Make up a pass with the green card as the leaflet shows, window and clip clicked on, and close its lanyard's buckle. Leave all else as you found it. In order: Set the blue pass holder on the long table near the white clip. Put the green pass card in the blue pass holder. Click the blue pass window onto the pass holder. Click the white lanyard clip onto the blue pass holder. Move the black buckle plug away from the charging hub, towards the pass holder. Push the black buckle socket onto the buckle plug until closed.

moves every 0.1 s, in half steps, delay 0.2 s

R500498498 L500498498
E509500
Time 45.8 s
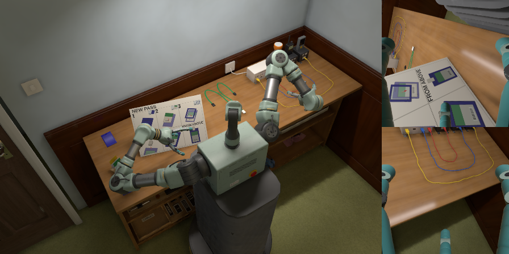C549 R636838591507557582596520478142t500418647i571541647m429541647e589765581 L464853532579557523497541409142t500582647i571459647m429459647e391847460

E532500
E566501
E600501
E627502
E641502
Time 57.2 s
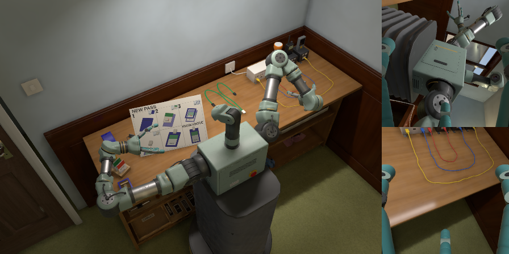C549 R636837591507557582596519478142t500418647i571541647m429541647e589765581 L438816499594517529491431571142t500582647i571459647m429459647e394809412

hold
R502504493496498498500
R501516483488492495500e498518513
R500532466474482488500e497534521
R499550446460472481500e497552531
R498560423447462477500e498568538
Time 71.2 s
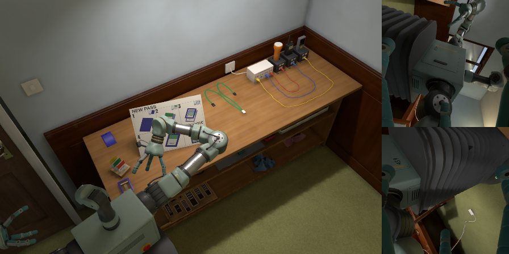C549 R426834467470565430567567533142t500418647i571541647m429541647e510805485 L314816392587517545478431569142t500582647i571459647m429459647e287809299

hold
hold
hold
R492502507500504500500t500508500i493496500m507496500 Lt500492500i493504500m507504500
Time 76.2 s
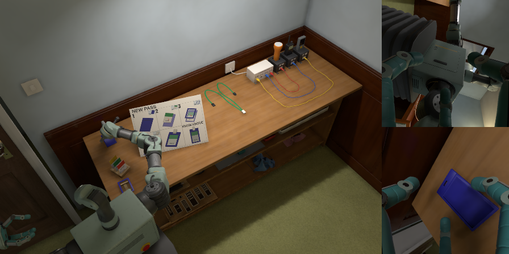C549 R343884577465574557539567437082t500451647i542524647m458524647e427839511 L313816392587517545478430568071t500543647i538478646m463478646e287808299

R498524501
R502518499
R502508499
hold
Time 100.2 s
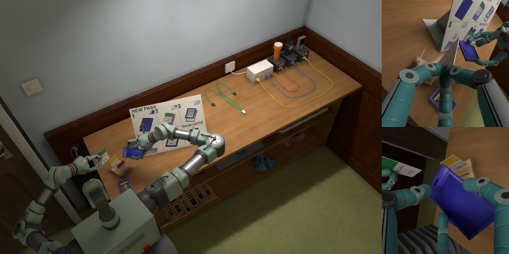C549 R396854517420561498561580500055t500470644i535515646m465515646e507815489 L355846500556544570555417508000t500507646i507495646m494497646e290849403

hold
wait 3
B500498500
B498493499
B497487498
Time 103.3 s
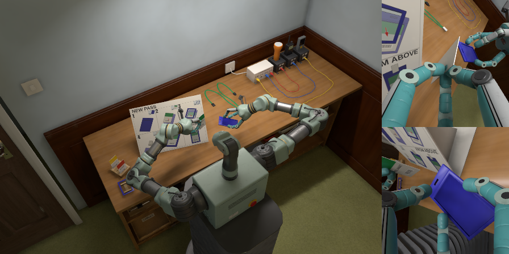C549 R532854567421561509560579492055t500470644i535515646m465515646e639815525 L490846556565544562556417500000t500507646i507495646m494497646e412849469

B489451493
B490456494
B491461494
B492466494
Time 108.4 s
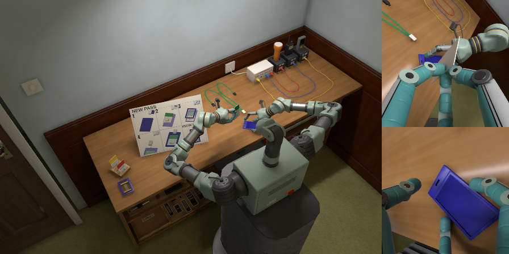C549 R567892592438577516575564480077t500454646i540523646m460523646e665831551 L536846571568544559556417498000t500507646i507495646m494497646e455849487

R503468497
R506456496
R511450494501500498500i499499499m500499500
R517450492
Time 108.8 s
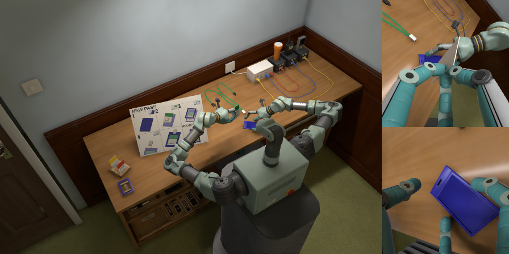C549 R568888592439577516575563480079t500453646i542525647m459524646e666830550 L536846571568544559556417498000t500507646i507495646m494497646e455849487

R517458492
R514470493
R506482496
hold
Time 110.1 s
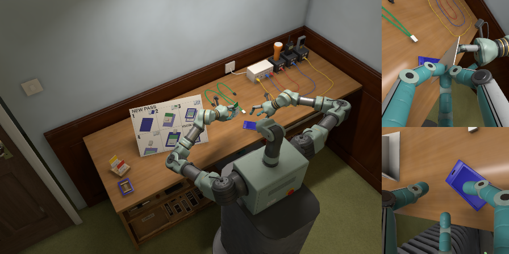C549 R573869586435574516572567482050t500468646i529517646m471517646e675821543 L536845579567545560547413513000t500507646i507495646m494497646e461848493

R522400402505490524500t500503500i496498500m504498500 L518516552458466466500
R521420400505490524500i498499499m503498499 L528526536460466467500
R518440405505490524500t500505498i494496497m507496497e550468422 L532534525460466467500t500488494i486509491m515509490
R514464425504492521500t500501500i499499500m501499500e536480435 L535538520458466466500t500489494i487508492m514508491
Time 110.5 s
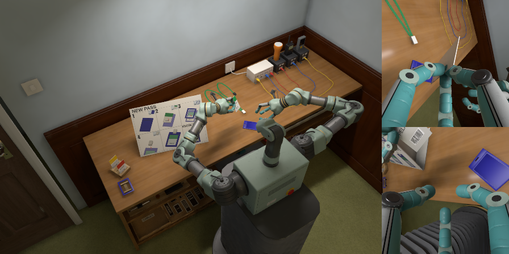C549 R576850570425564514563576488034t500475646i522513646m478513647e685813530 L538847591564546561522413543000t500507646i507495646m494497646e470849499

R510482448502494514500t500503499i496498499m504498499 L536540518458466466500
R504494471t500499501i502501501m498501501 L537540516458466466500
R501498487501498503500t500503499i497498499m504498499 L540544513460468467500
R498498495499500502500t500498501i502501501m498501501 L546550501460468467500
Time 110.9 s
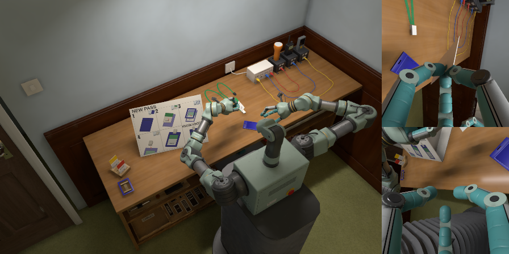C549 R579844559418556512555583492028t500478646i519511645m481511645e690810521 L543853595562549562497423564000t500506646i507495646m494497646e477852501

L554560487458468466500
Rt500498501 L564570469458466466500
Ri501501501 L570576457459468469500e551560479
L564580454466472474500e540556474
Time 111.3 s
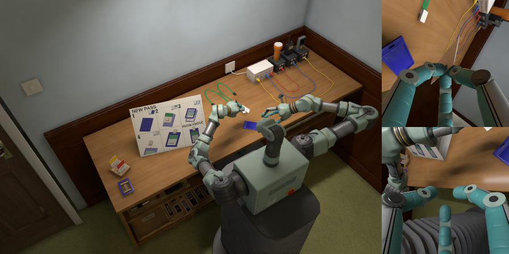C549 R579844557417554512554584492029t500477646i520511646m481511646e691810519 L553865596560552561465449578000t500506646i507495646m494497646e489861501

L553578460472478479500e524542476
L535568472481486485500e518534480
L521554483489492491500e514526484
L506536492
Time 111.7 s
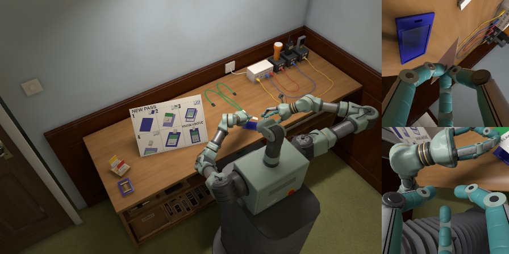C549 R579844557417554512554584492030t500477646i520512646m480511646e691810519 L564879589559555560445473579000t500506646i507495646m494497646e494870496

L502522495
L499508497
hold
hold
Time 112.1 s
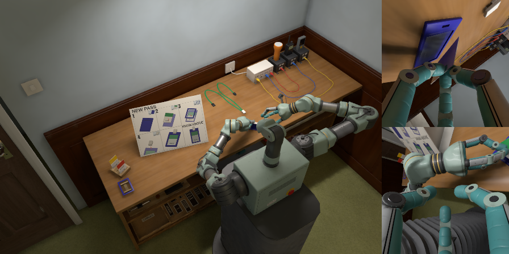C549 R579844557417554512554584492030t500477646i520512646m480511646e691810520 L565886587559555559443477579000t500506646i507495646m494497646e495873495

hold
L501500498
L503502499501500498500
L504504502
L504504502
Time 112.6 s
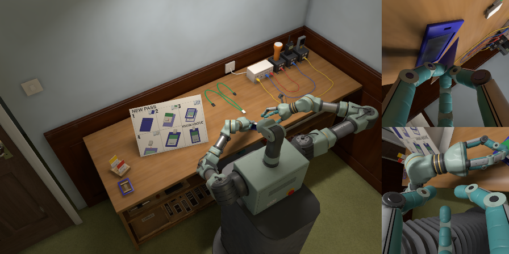C549 R579844557417554512554584492030t500477646i520512646m480511646e691810520 L565887587559555559443477579000t500506646i507495646m494497646e495873495

L503504503
L504504502
L504502500
hold
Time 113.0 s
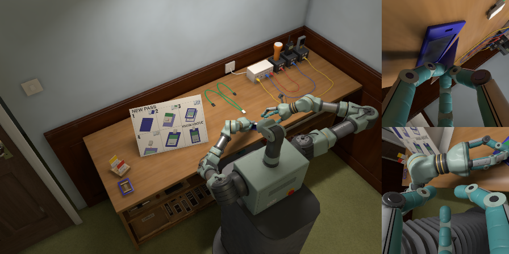C549 R579844557417554512554584492030t500477646i520512646m480511646e691810520 L566888588559555559443477579000t500506646i507495646m494497646e496874495

L503500499
L503500499
L503500499501500498500
L501500498500500496500
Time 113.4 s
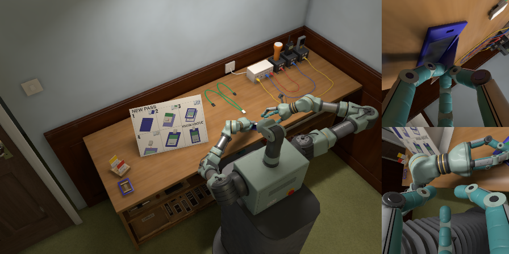C549 R579844557417554512554584492030t500477646i520512646m480511646e691810520 L567889589559555559443477579000t500506646i507495646m494497646e497874495

L499500497498500495500
L498500499499500493500
L498500499498500495500
L498500499500500496500
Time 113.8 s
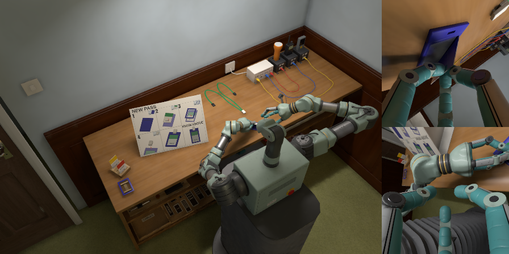C549 R579844557417554512554584492030t500477646i520512646m480511646e691810520 L567890589560554559442479579000t500506646i507495646m494497646e498874494

hold
L499496497501500498500
hold
hold
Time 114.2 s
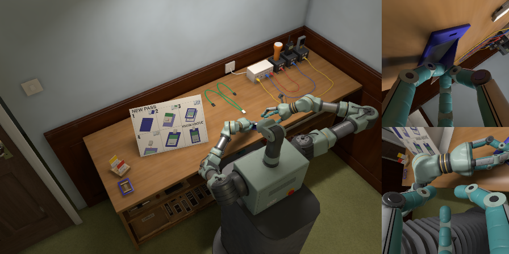C549 R579844557417554512554584492030t500477646i520512646m480511646e691810520 L567890589562552559442481579000t500506646i507495646m494497646e498875494

hold
Lt500494497i493504496m507504496
Lt500501500i499500500m501500500
Lt500502500i501499500m499499500
Lt500503500i502499500m498499500
Lt500503499i503499499m497498499
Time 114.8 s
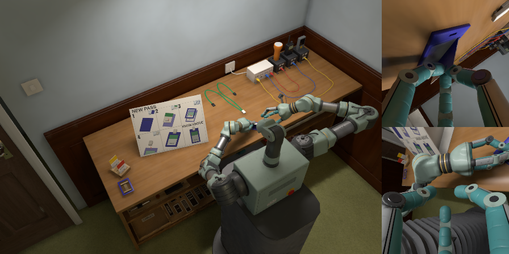C549 R579844557417554512554584492030t500477646i520512646m480511646e691810520 L567890589562552559442481579002t500508647i509494647m493496647e498875494

Lt500505500i504498500m495497500
Li504498500
Li501499500
L498498495
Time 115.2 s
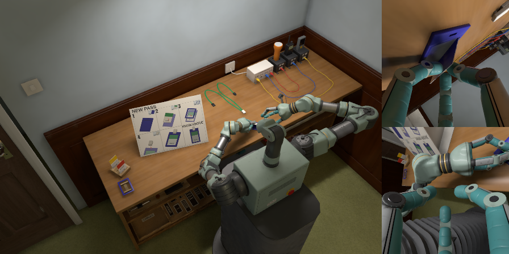C549 R579844557417554512554584492030t500477646i520512646m480511646e691810520 L567890589562552559442481579009t500512646i512493646m490494646e498875494

L498498490t500501500
L496498485
L495496478
L492496474
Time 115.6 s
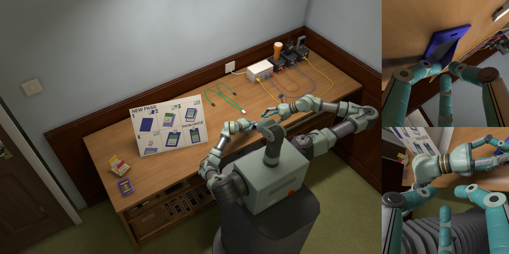C549 R579844557417554512554584492030t500477646i520512646m480511646e691810520 L567890588562552559442481579013t500514647i512492646m488493647e497876493

L493494471
L492488468
L490478465
L490472465
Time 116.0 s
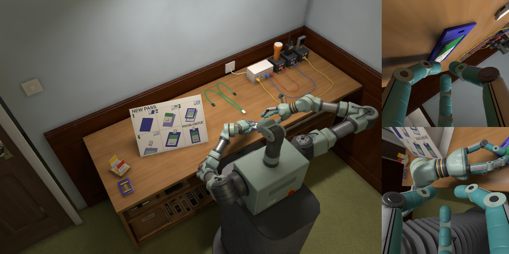C549 R579844557417554512554584492030t500477646i520512646m480511646e691810520 L566890584562552559441481579013t500515647i512492646m488493647e495877491

L493472471
L496480479
L499488488
hold
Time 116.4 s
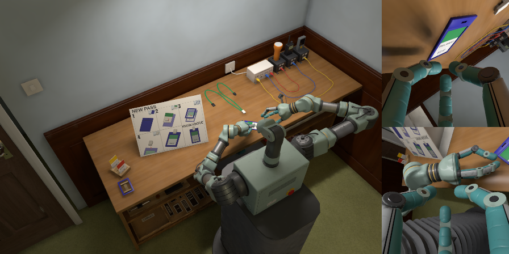C549 R579844557417554512554584492030t500477646i520512646m480511646e691810520 L564885578562552559441481579013t500515647i512492646m488493647e491878489

hold
L487494490501502503500t500504500i504498500m496497500
L471490481506502507500t500513500i511494500m489493500
L444482464511506516500t500520500i518490500m482489500
L420478449514508522500t500525500i523487501m477487500
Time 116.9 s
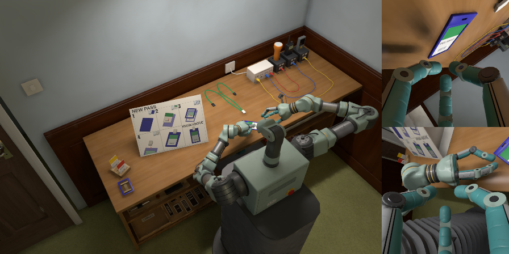C549 R579844557417554512554584492030t500477646i520512646m480511646e691810520 L564885578562552558442481579014t500515647i513492646m487493647e490878488

L395472436518510528500t500523500i522488501m479488500
L383470428520512529500i515492500
L380468426521512531500
L378468426520512533500
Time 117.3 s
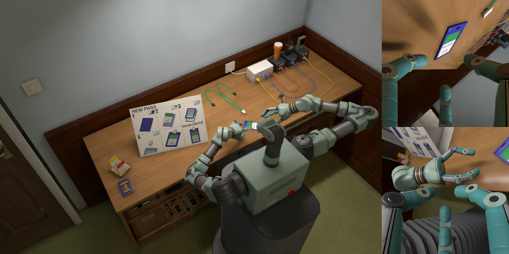C549 R579844557417554512554584492030t500477646i520512646m480511646e691810520 L551882570558555560448468579065t500542647i535480647m465480647e477876483

L379468424520512533500
L379468424521512531500
L379468424521514531500
L379468424521514531500
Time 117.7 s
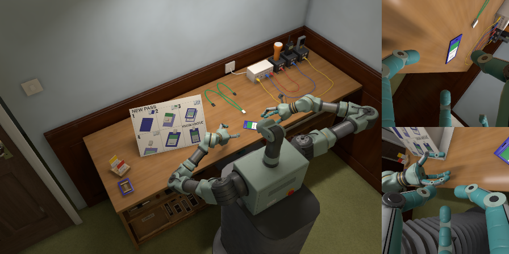C549 R579844557417554512554584492030t500477646i520512646m480511646e691810519 L529877557551558564462448577081t500549647i542476647m458476647e456870471

L379470424520512533500
L378470426520512533500e425434379
L378470426520512533500e434428372
L378468426521512531500e447424364
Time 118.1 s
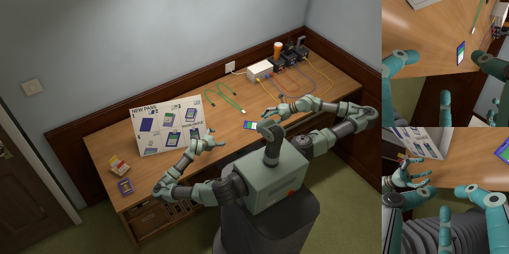C549 R579844557417554512554584492030t500477646i520512646m480511646e691810519 L504871542543559569482431570081t500549647i543476647m458476647e436858446

L379470424521512531500
L379470424521512531500
L379474424519508531500
L378478426516502527500
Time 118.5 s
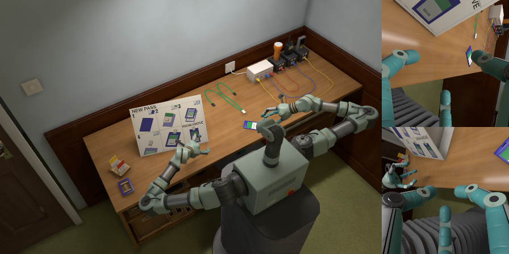C549 R579844557417554512554584492030t500477646i520512646m480511646e691810519 L482866529536558573503421561081t500549647i543476647m458476647e428844421

L378488426511490520500
L377498427507480514500
L376508429501470507500
L376514429499462502500
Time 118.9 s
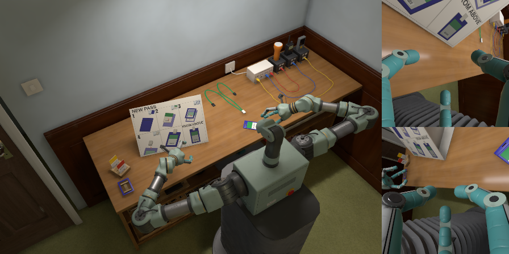C549 R579844557417554512554584492030t500477646i520512646m480511646e691810519 L459862515527556579515417554081t500549647i543476647m458476647e428828398

L376516429498458499500
L379518428496458498500
L378516430496458500500
L378516430496458500500
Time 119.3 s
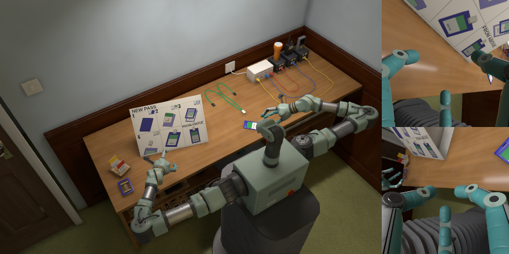C549 R578844557417555512554584492030t500477646i520512646m480511646e691810520 L436865503507556582504417556081t500549647i543476647m458476647e433814385

L376516429497458501500e518470475
L376516429496458500500
L377516432496458500500
L378516435496458500500
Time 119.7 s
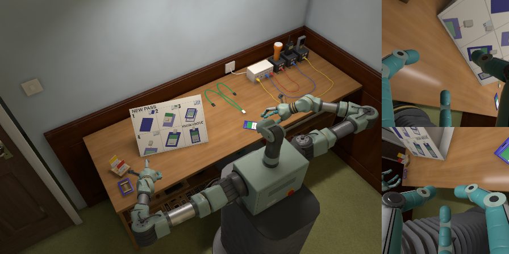C549 R579844557417555512554584492030t500477646i520512646m480511646e691810520 L416868492489558581491419557081t500549647i543476647m458476647e435807381

L389522444497464501500
L405528458497470501500
L431534482497478501500
L454538499
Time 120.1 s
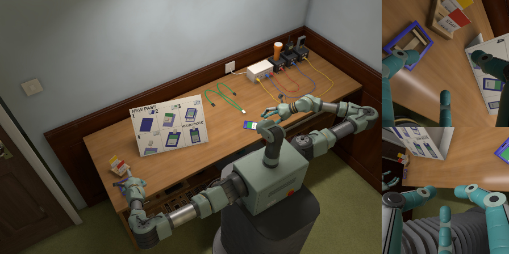C549 R578844557417555512554584492030t500477646i520512646m480511646e691810520 L392873479468560573475420554081t500549647i543476647m458476647e437807379

L475532511
L487522510
hold
hold
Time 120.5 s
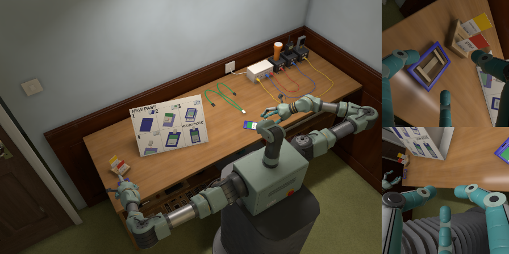C549 R578844557417555512554584492030t500477646i520512646m480511646e691810520 L383880479463561570471420553081t500549647i543476647m458476647e434812382

hold
L503498499500498500500
hold
L501500503
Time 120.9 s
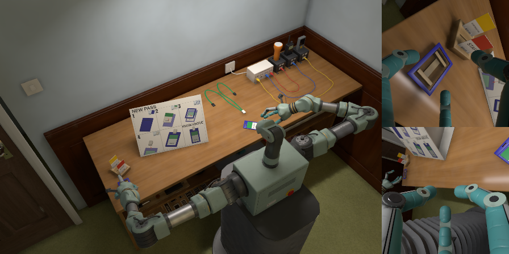C549 R578844557417555512554584492030t500477646i520512646m480511646e691810520 L383881479462561570471420553081t500549647i543476647m458476647e434813382

L501500507
L500504515
L499510522502500501500
L497514527
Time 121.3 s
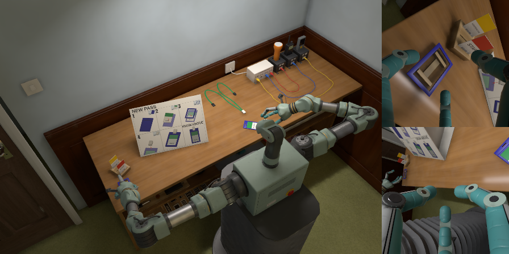C549 R578844557417555512554584492030t500477646i520512646m480511646e691810520 L383881480462561570471421553081t500549647i543476647m458476647e434814383

L495516531
L496518529
L499520522
L501522513
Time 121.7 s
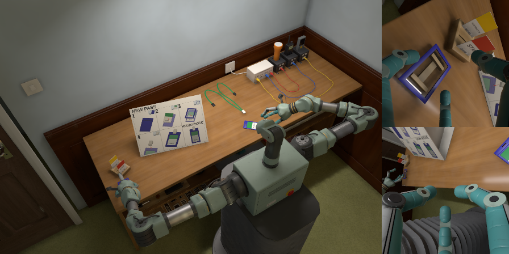C549 R578844557417555512554584492030t500477646i520512646m480511646e691810520 L382884484462560570471420553081t500549647i543476647m458476647e432818386

L502518505
L502512501
hold
L501500498
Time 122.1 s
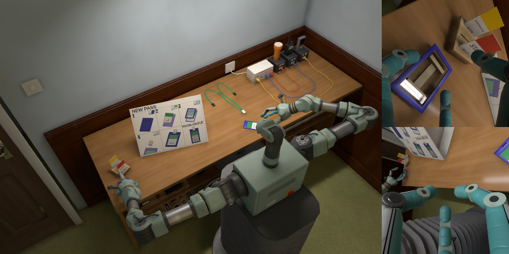C549 R578844557417555512554584492030t500477646i520512646m480511646e691810520 L382888488462560570471420553081t500549647i543476647m458476647e431822389

hold
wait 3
L504496500
hold
hold
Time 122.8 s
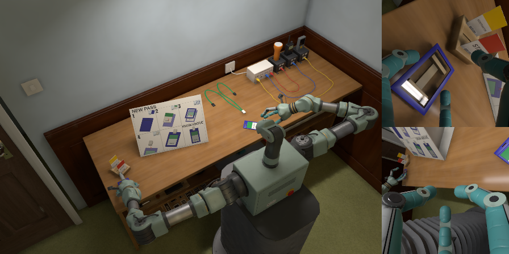C549 R578844557417555512554584492030t500477646i520512646m480511646e691810520 L382889488462560570471420553081t500549647i543476647m458476647e431822389

hold
L503498499t500496500i496502500m504502500
L503500499t500488500i489506500m510506500
Lt500488500m510506500
L503500499t500488500i490506500m510506500
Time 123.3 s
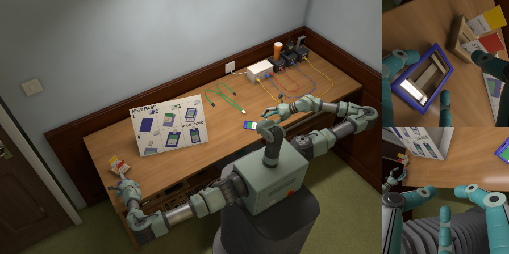C549 R578844557417555512554584492030t500477646i520512646m480511646e691810520 L382889488462560570471420553080t500548647i542476647m459476647e431822389

Lt500497499i496502499m504502499
Lt500497499i492503498m508503498
Lt500495498i488505497m513505497
Li487505497m513505497
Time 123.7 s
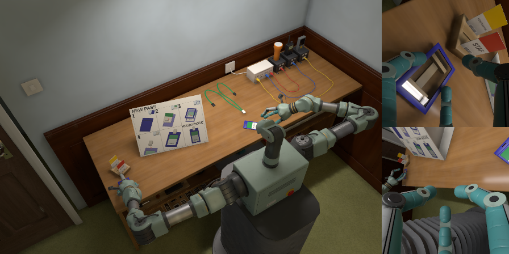C549 R578844557417555512554584492030t500477646i520512646m480511646e691810520 L382889488462560570471420553060t500535646i536482647m465482647e431822389

hold
hold
hold
L501496498
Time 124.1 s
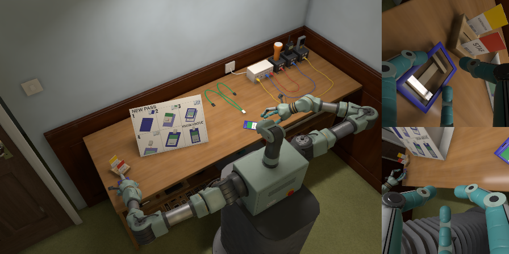C549 R578844557417555512554584492030t500477646i520512646m480511646e691810520 L382889488462560570471420553056t500530645i536484647m465484647e431822389

L501490498
L501480498
L503468499
L503460499
L503462499
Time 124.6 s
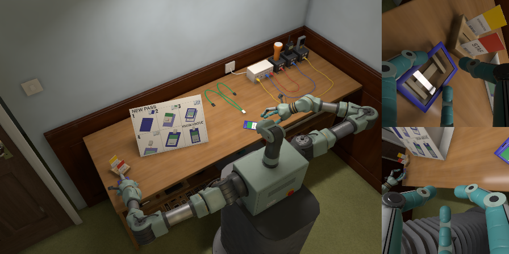C549 R578844557417555512554584492030t500477646i520512646m480511646e691810520 L382888488462560570471420553055t500530645i536484647m465484647e431822389

L503470499
L503482499
L501490498
hold
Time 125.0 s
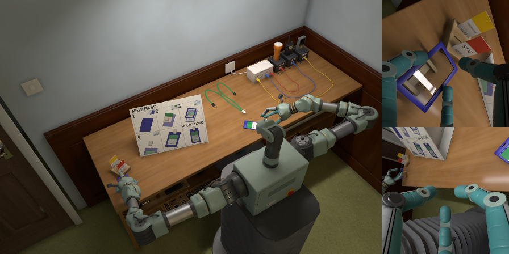C549 R578844557417555512554584492030t500477646i520512646m480511646e691810520 L382882488462560570471420553055t500530645i536484647m465484647e432819387

hold
hold
L503498499
hold
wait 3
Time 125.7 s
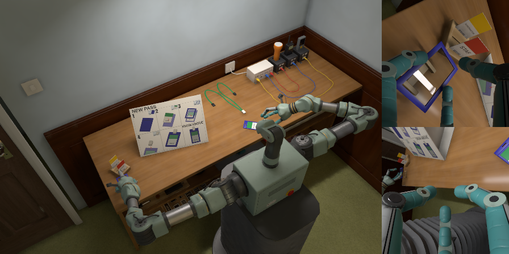C549 R578844557417555512554584492030t500477646i520512646m480511646e691810520 L382881488462560570471420553055t500530645i536484647m465484647e432819387

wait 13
L513494501499504502500
L528488506499510502500
L555480514499520502500
L578474522500530500500
L603468529499540502500
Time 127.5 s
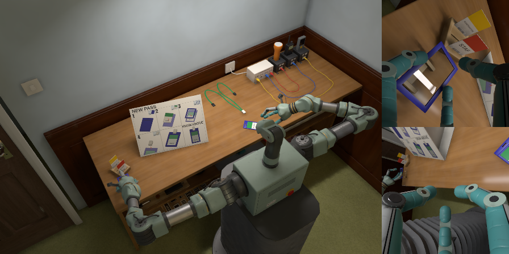C549 R578844557417555512554584492030t500477646i520512646m480511646e691810520 L384881488463560571473420554055t500530645i536484647m465484647e432818387

L617464533497544501500
L625464534497546501500
L626462537498548499500
L626464537498548499500
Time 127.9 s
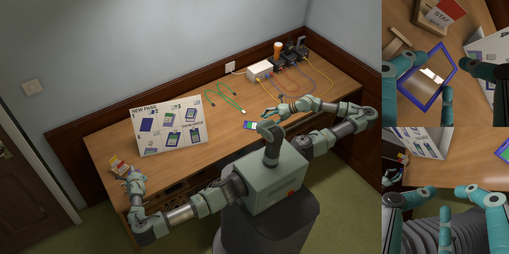C549 R578844557417555512554584492030t500477646i520512646m480511646e691810520 L400876493478561577485420559055t500530645i536484647m465484647e433816385

L626462537497548501500
L626462537497548501500
L624462536497548501500
L614464534500546500500e482524540
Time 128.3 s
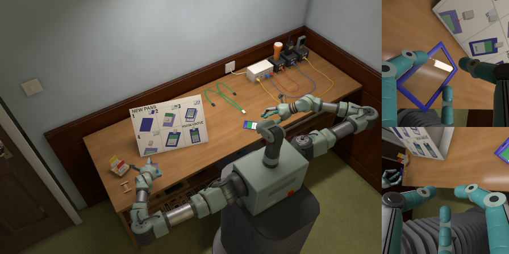C549 R578844557417555512554584492030t500477646i520512646m480511646e691810520 L426869501504562578506422562055t500530645i536484647m465484647e432817387

L601468530500540500500
L575474523500530500500
L551484514498520499500
L526490505
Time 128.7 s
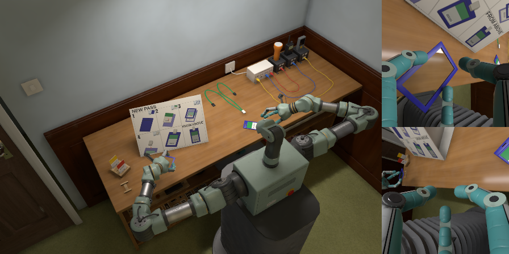C549 R578844557417555512554584492030t500477646i520512646m480511646e691810520 L447863507524563574523422559055t500530645i536484647m465484647e429821394

hold
hold
L501498498
hold
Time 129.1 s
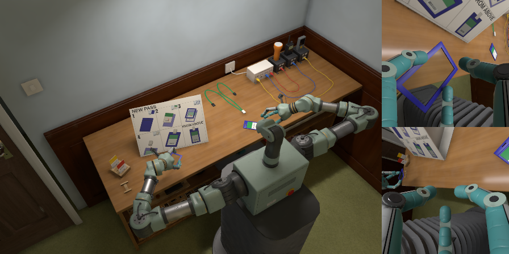C549 R579844557417555512554584492030t500477646i520512646m480511646e691810520 L452862508529563572526423558055t500530645i536484647m465484647e428822396

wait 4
B500499494
B500496482
B501491467
B501488453
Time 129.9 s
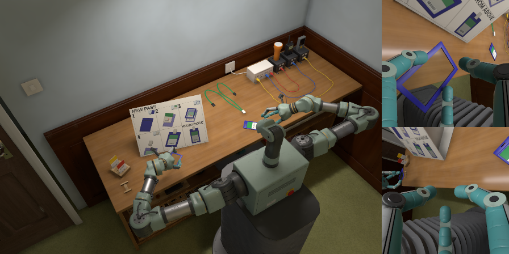C549 R581844557417555514554584491030t500477646i520512646m480511646e693810517 L453862511530563571527422557055t500530645i536484647m465484647e428822399

B501485441
B501483432
B501481426
B500480424
